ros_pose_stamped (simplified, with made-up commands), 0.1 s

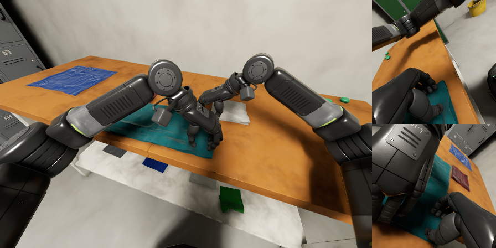R 547 -167 902, 0 0 -100, 48 88 0, 32, tips 15 23 125, 21 70 125, 4 71 125, -13 71 122, -27 73 110. L 430 -117 903, 0 0 -100, 29 96 -1, 32, tips 15 -23 125, 21 -70 125, 4 -70 125, -13 -71 122, -27 -73 109. Head -10 30. Camera 204 -17 1214, 71 -15 -69, -16 -99 4
right_pose: {position: {x: 0.5467, y: -0.1672, z: 0.9022}, orientation: {x: -0.249, y: -0.968, z: 0.002, w: 0.001}}
right_gripper: {position: 0.0322}
right_thumb: {thumb_x: 0.0151, thumb_y: 0.0234, thumb_z: 0.1245}
right_index: {index_x: 0.0209, index_y: 0.0705, index_z: 0.1251}
right_middle: {middle_x: 0.0040, middle_y: 0.0707, middle_z: 0.1250}
right_ring: {ring_x: -0.0126, ring_y: 0.0708, ring_z: 0.1215}
right_little: {little_x: -0.0275, little_y: 0.0731, little_z: 0.1096}
left_pose: {position: {x: 0.4297, y: -0.1166, z: 0.9031}, orientation: {x: -0.145, y: -0.989, z: 0.002, w: 0.002}}
left_gripper: {position: 0.0319}
left_thumb: {thumb_x: 0.0152, thumb_y: -0.0235, thumb_z: 0.1246}
left_index: {index_x: 0.0211, index_y: -0.0704, index_z: 0.1253}
left_middle: {middle_x: 0.0043, middle_y: -0.0703, middle_z: 0.1249}
left_ring: {ring_x: -0.0126, ring_y: -0.0708, ring_z: 0.1217}
left_little: {little_x: -0.0274, little_y: -0.0725, little_z: 0.1092}
head: {pan: -0.171, tilt: 0.519}

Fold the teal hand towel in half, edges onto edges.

right_pose: {position: {x: 0.5463, y: -0.1653, z: 0.8957}, orientation: {x: -0.249, y: -0.968, z: 0.002, w: 0.000}}
right_gripper: {position: 0.0325}
right_thumb: {thumb_x: 0.0152, thumb_y: 0.0240, thumb_z: 0.1242}
right_index: {index_x: 0.0209, index_y: 0.0708, index_z: 0.1252}
right_middle: {middle_x: 0.0048, middle_y: 0.0711, middle_z: 0.1250}
right_ring: {ring_x: -0.0125, ring_y: 0.0702, ring_z: 0.1215}
right_little: {little_x: -0.0274, little_y: 0.0733, little_z: 0.1096}
left_pose: {position: {x: 0.4297, y: -0.1152, z: 0.8957}, orientation: {x: -0.145, y: -0.989, z: 0.002, w: 0.001}}
left_thumb: {thumb_x: 0.0154, thumb_y: -0.0233, thumb_z: 0.1246}
left_index: {index_x: 0.0211, index_y: -0.0706, index_z: 0.1258}
left_middle: {middle_x: 0.0043, middle_y: -0.0702, middle_z: 0.1248}
left_ring: {ring_x: -0.0125, ring_y: -0.0700, ring_z: 0.1216}
left_little: {little_x: -0.0270, little_y: -0.0729, little_z: 0.1092}
head: {pan: -0.173, tilt: 0.519}
